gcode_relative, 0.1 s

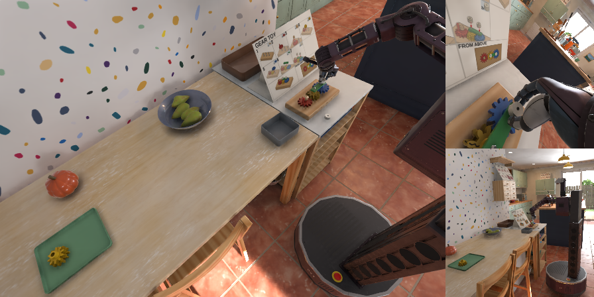R 569 -219 100, 1 0 -100, 21 -98 0, 28, tips 13 19 105, 20 59 105, 5 60 105, -8 34 55, -18 32 50. Base. Camera 54 605 809, 54 -25 -81, -55 -83 -11

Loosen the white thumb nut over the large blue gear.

G91 G1 X-0.2 Y0.0 Z0.5 A0.0 B0.1 C-0.3 S19.5
M100 (thumb) 0.7 2.9 -1.0
M100 (index) -0.5 -1.2 -0.5
M100 (middle) 0.0 -1.7 -0.5
